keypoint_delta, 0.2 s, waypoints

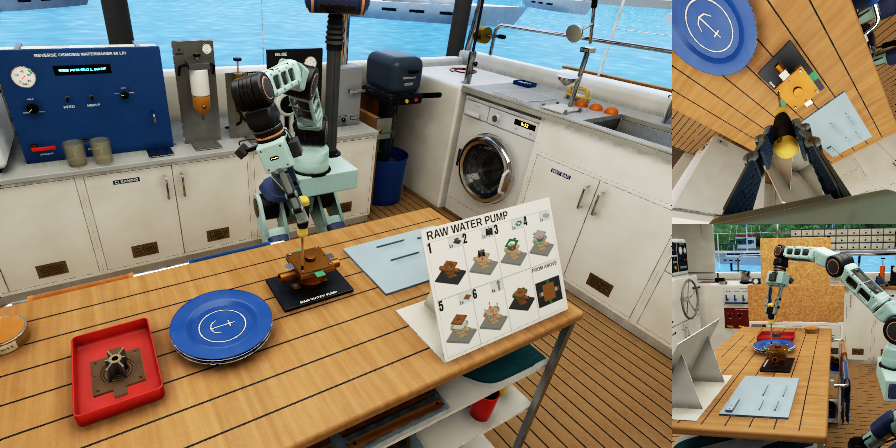R -58 478 885, 35 94 0, -1 0 100, 33. Base. Camera 745, 2 50 87, 100 -5 0

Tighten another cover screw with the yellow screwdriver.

R501503509493500515504500449 B500500500
